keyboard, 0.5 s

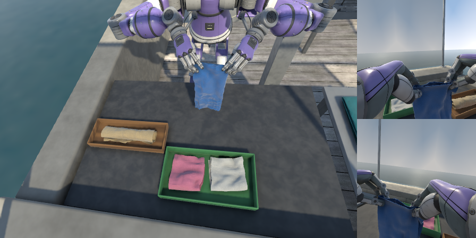R 24 526 558, 48 78 -41, -13 -40 -91, 0, tips 13 41 125, 26 48 125, 2 51 127, -13 47 122. L 127 527 544, -65 73 -23, 13 40 91, 0, tips 17 -42 123, 21 -58 125, 4 -57 124, -12 -53 122. Base. Camera 1647, -9 85 52, 99 11 0

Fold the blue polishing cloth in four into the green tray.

L> x1 B 122 60 -0.2
